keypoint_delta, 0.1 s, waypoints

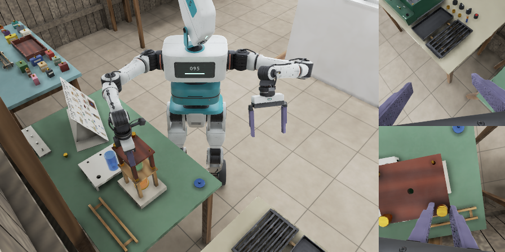R -286 1053 826, 0 100 1, 40 0 -92, 33. L 320 982 913, 7 87 -50, -99 0 -14, 128. Base. Camera 2112, -2 72 70, 100 3 0

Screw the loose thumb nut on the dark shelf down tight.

R500500501475501475525500521 L500500500 B500500500
